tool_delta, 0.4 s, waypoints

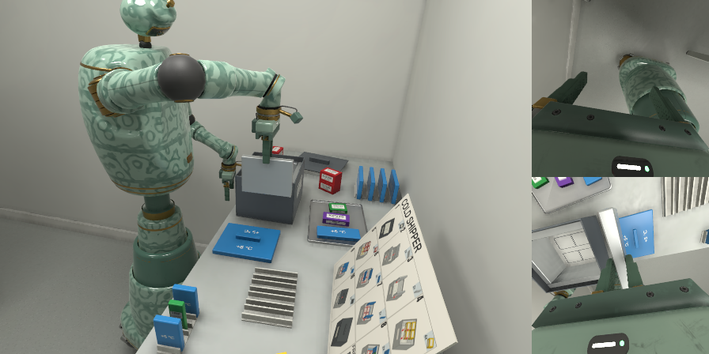R 11 361 877, -1 100 -1, -23 -1 -97, 19. L -160 735 1347, -1 100 0, -8 0 -100, 110. Base. Camera 1498, 1 44 90, 100 -2 0

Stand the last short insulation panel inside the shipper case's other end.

R477407475500500502497 L500500500 B500500500
